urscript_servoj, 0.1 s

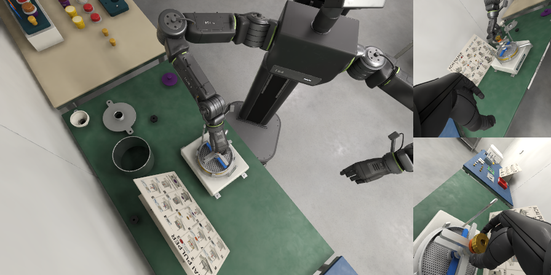R joints 114 64 -125 121 79 -40 21, 475 -201 981, -1 -2 -100, 77 64 -2, 23, tips 11 15 104, 13 64 106, 6 37 56, -8 34 50, -19 34 45. L joints 83 71 -66 112 106 -72 -19, 463 238 1102, 0 0 -100, -50 87 0, 22, tips 12 -15 104, 12 -63 105, 5 -36 62, -8 -34 55, -18 -33 50. Torso joints 733. Base. Camera 789 -224 1844, -36 -4 -93, -29 95 7
servoj([1.9942, 1.1194, -2.1827, 2.1141, 1.3784, -0.6916, 0.3698]) # right
rq_move(182) # right
set_thumb([0.011, 0.015, 0.104]) # right
set_index([0.013, 0.064, 0.106]) # right
set_middle([0.006, 0.037, 0.056]) # right
set_ring([-0.008, 0.034, 0.050]) # right
set_little([-0.019, 0.034, 0.045]) # right
servoj([1.4563, 1.2404, -1.1526, 1.9622, 1.8548, -1.2512, -0.3233]) # left
rq_move(186) # left
set_thumb([0.012, -0.015, 0.104]) # left
set_index([0.012, -0.063, 0.105]) # left
set_middle([0.005, -0.036, 0.062]) # left
set_ring([-0.008, -0.034, 0.055]) # left
set_little([-0.018, -0.033, 0.050]) # left
set_torso([0.733])
set_base([0.000, 0.000, 0.0000])

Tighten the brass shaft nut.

servoj([1.8324, 1.0985, -2.0030, 1.8985, 1.9942, -0.7947, -0.6446]) # right
set_thumb([0.012, 0.015, 0.104]) # right
set_middle([0.006, 0.036, 0.061]) # right
set_ring([-0.009, 0.034, 0.054]) # right
set_little([-0.018, 0.034, 0.047]) # right
servoj([1.4546, 1.2405, -1.1538, 1.9626, 1.8532, -1.2493, -0.3240]) # left
rq_move(184) # left
set_torso([0.734])
set_base([0.000, 0.000, -0.0002])
